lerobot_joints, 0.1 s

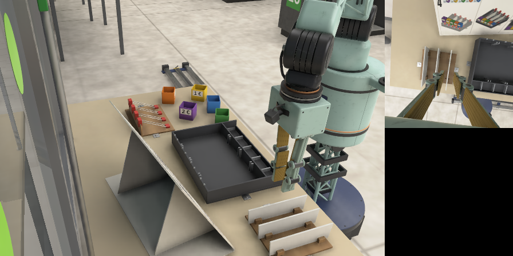R joints -41 43 91 0 46 41, 669 552 139, 0 0 -100, 0 -100 0, 32. Torso joints 162. Camera 1158 1164 754, -30 -79 -53, -94 35 1
{"j1.pos": -41.0, "j2.pos": 43.1, "j3.pos": 91.1, "j4.pos": -0.4, "j5.pos": 45.9, "j6.pos": 41.2, "grip.pos": 18, "t1.pos": 161.8}

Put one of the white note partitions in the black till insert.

{"j1.pos": -40.9, "j2.pos": 43.3, "j3.pos": 91.3, "j4.pos": -0.1, "j5.pos": 45.3, "j6.pos": 41.0, "grip.pos": 18, "t1.pos": 161.8}
